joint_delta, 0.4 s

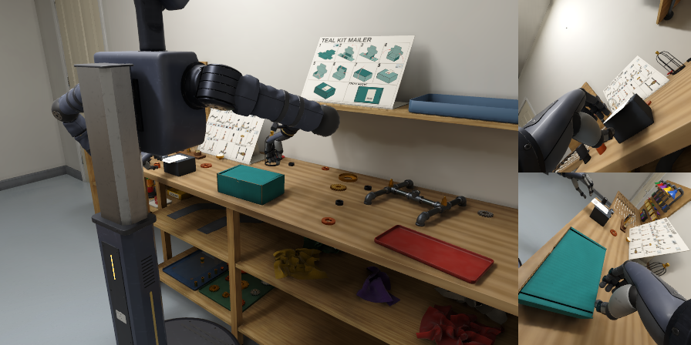R joints 66 36 -81 84 93 -52 -39, 556 -83 923, 0 0 -100, 22 97 0, 24, tips 15 27 125, 21 66 125, 4 66 125, -13 68 122, -27 69 109. L joints -14 71 -52 92 -91 -70 154, 401 465 859, 83 12 -54, -55 5 -83, 25, tips 15 -27 124, 21 -67 126, 4 -67 125, -13 -68 122, -27 -69 109. Torso joints 774. Base. Camera -676 -865 1381, 77 54 -33, 57 -82 -1

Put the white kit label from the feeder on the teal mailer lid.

R500500500500500500500499t500500500i500500500m500500500r500499500l500500500 L519492505494502523496501t500500500i500499500m500500500r500500500l500500500 B500500500
